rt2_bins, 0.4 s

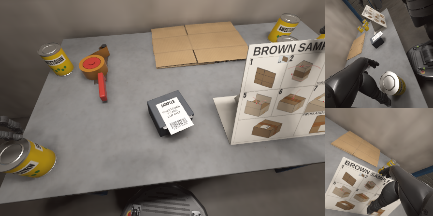R 441 -316 298, 0 0 -100, 100 0 0, 96, tips 15 -12 123, 21 106 124, 4 106 125, -13 107 122, -28 104 102. L 227 397 175, -1 1 -100, -52 85 2, 96, tips 15 12 123, 24 -105 124, 6 -106 125, -10 -40 66, -21 -39 59. Base. Head 5 47. Camera 159 7 474, 53 6 -84, 9 -100 -2

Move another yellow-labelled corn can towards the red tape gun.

0 128 128 128 128 128 128 0 128 128 128 128 128 128 128 128 128 128 128 128 128 128 128 127 128 88 128 128 128 0 128 128 128 128 128 128 128 128 128 128 128 128 128 128 128 128 128 128 128 128
